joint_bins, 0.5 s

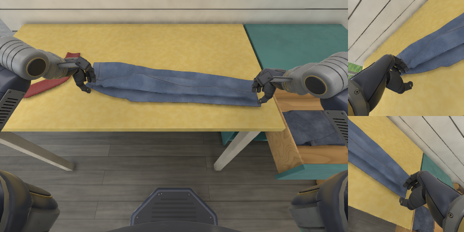R joints 76 64 -71 121 53 -86 33, 447 -286 893, 3 0 -100, 100 -1 3, 34, tips 14 23 124, 21 71 125, 4 71 125, -13 72 122, -28 74 109. L joints 71 69 -72 110 55 -80 30, 495 299 893, 3 0 -100, -100 0 -3, 33, tips 15 -23 124, 21 -71 126, 4 -71 125, -12 -72 122, -28 -74 109. Torso joints 466. Base. Head 0 58. Camera 101 0 1313, 53 0 -85, 0 -100 0

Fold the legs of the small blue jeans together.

115 132 130 118 126 128 132 100 128 125 129 128 130 128 128 130 128 128 129 128 128 129 128 98 138 127 117 124 121 150 105 128 131 128 128 125 128 128 126 128 128 125 128 128 127 128 128 128 128 128 128 128
